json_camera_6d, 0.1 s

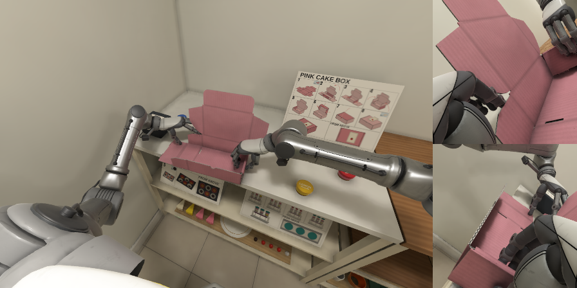R 106 87 674, -10 69 71, -92 -33 19, 21, tips 16 33 133, 25 70 135, 7 72 134, -11 74 131. L -128 -31 801, 51 56 65, -83 52 20, 99, tips 9 6 133, 24 -105 137, 6 -113 135, -11 -113 131. Base. Head 25 43. Camera 1434, 0 -73 -69
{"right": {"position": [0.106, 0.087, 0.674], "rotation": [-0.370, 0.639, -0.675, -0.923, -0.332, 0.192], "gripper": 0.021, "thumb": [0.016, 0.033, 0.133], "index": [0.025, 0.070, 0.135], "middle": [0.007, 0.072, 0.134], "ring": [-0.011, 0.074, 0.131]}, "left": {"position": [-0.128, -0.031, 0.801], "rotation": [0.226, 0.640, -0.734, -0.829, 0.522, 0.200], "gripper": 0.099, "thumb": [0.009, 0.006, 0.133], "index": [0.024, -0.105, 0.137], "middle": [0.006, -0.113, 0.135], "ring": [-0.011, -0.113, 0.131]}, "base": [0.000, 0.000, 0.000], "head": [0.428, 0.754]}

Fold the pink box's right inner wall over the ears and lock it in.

{"right": {"position": [0.105, 0.087, 0.676], "rotation": [-0.370, 0.637, -0.676, -0.909, -0.399, 0.122], "gripper": 0.004, "thumb": [0.016, 0.048, 0.129], "index": [0.024, 0.061, 0.133], "middle": [0.007, 0.069, 0.134], "ring": [-0.011, 0.073, 0.130]}, "left": {"position": [-0.125, -0.024, 0.808], "rotation": [0.223, 0.636, -0.739, -0.812, 0.541, 0.220], "gripper": 0.098, "thumb": [0.010, 0.007, 0.133], "index": [0.024, -0.107, 0.136], "middle": [0.006, -0.113, 0.135], "ring": [-0.011, -0.113, 0.131]}, "base": [0.000, 0.000, 0.000], "head": [0.426, 0.755]}
